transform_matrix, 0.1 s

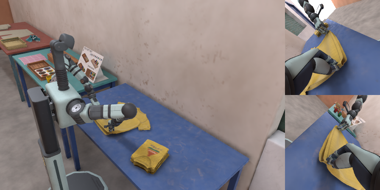R 305 -97 60, -10 8 -99, 20 98 5, 0, tips 11 37 104, 18 40 105, 4 44 105, -10 38 102. L 307 181 58, -11 -8 -99, -24 97 -5, 0, tips 13 -31 105, 18 -42 105, 4 -42 105, -11 -38 102. Base. Camera -253 -1327 1151, 48 71 -51, 83 -55 2
right matrix: -0.974 0.202 -0.101 0.305 0.195 0.978 0.075 -0.097 0.114 0.053 -0.992 0.060; gripper: 0.000; thumb: 0.011 0.037 0.104; index: 0.018 0.040 0.105; middle: 0.004 0.044 0.105; ring: -0.010 0.038 0.102
left matrix: -0.965 -0.238 -0.110 0.307 -0.231 0.970 -0.077 0.181 0.124 -0.049 -0.991 0.058; gripper: 0.000; thumb: 0.013 -0.031 0.105; index: 0.018 -0.042 0.105; middle: 0.004 -0.042 0.105; ring: -0.011 -0.038 0.102
base: 0.000 0.000 0.000

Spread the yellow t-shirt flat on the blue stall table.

right matrix: -0.974 0.202 -0.102 0.295 0.195 0.978 0.075 -0.095 0.115 0.053 -0.992 0.055; thumb: 0.019 0.075 0.077; index: 0.015 0.016 0.091; middle: 0.004 0.031 0.098; ring: -0.011 0.038 0.102
left matrix: -0.965 -0.237 -0.111 0.294 -0.229 0.970 -0.075 0.183 0.126 -0.047 -0.991 0.055; thumb: 0.019 -0.073 0.077; index: 0.014 -0.015 0.089; middle: 0.004 -0.030 0.097; ring: -0.011 -0.039 0.102
